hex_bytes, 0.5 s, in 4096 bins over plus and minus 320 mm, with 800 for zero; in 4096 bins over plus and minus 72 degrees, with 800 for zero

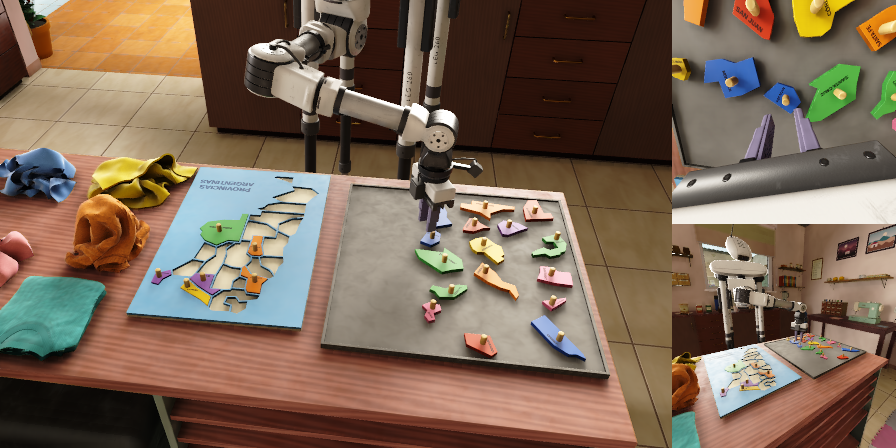R 203 787 958, 0 100 0, 31 0 -95, 28. Base. Camera 1631, 0 64 77, 100 -1 0

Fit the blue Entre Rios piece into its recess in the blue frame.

84181B8208057FC7FFBE5800800800
